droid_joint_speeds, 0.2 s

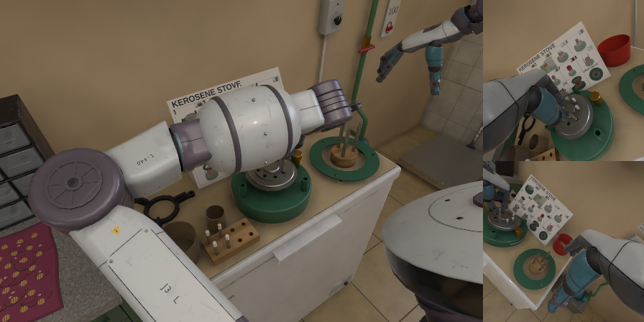R joints 37 104 31 111 110 -76 9, 595 -438 323, -1 0 -100, 94 34 -1, 119, tips 21 -14 152, 30 130 154, 6 130 155. L joints 150 25 -89 120 73 -96 98, 643 -67 204, 9 1 -100, -99 -9 -9, 0, tips 22 -47 153, 25 -71 155, 8 -56 78. Torso joints 272. Camera 143 308 720, 68 -33 -66, -48 -88 -5

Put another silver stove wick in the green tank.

[0.00, 0.00, 0.00, 0.00, 0.00, 0.00, 0.00, 0.00, 0.000, 0.000, 0.000, 0.000, 0.000, 0.000, 0.000, 0.000, 0.000, -0.05, 0.00, -0.03, 0.03, -0.06, 0.01, 0.03, 1.00, 0.000, 0.000, 0.000, 0.000, 0.000, 0.000, 0.000, 0.000, 0.000, 0.000]
